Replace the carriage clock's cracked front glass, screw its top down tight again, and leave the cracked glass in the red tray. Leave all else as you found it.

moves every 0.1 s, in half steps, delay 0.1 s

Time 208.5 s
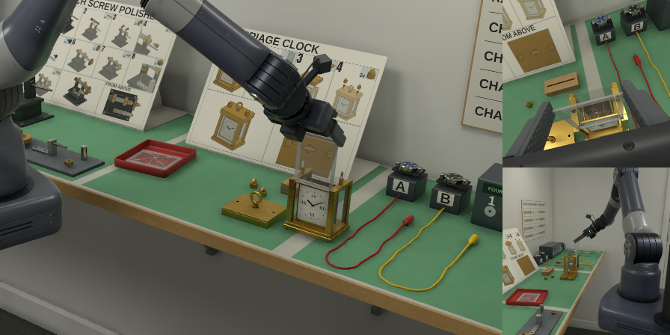C522 R539631605543560567584500446079e449543578

hold
hold
R498518499
R498540499
R500550500
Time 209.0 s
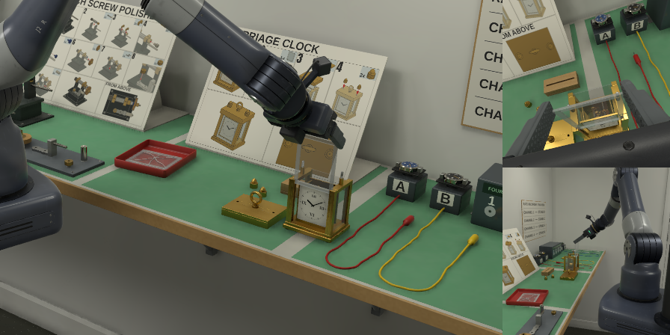C522 R539634605543561567584500446079e451545578

R500548500
R500546500
R500546500
R500536500
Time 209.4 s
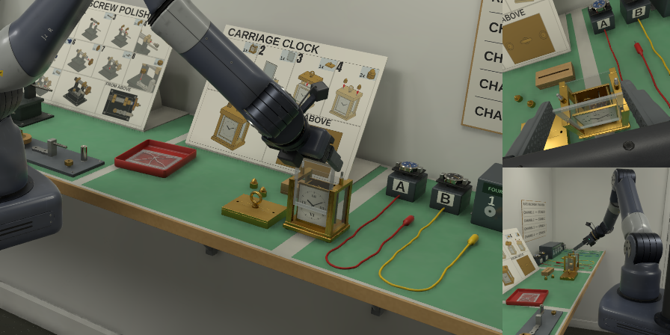C522 R539644605543561567584500446079e455549577

R500526500
R500518500
R500514500
R500508500
